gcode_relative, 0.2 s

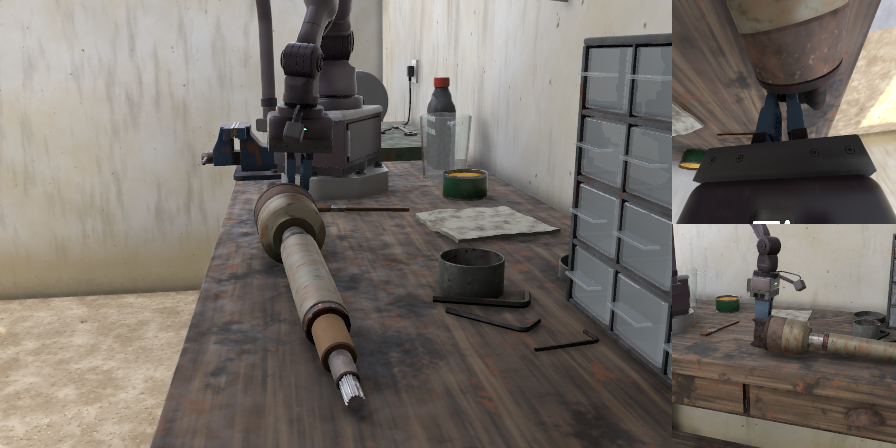R 134 -405 980, -10 3 -99, -82 -56 7, 10. Camera 625 -1290 1169, -42 87 -25, 90 43 -2

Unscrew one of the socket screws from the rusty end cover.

G91 G1 X1.4 Y1.9 Z-1.5 A-8.3 B13.5 C0.5 S0.1
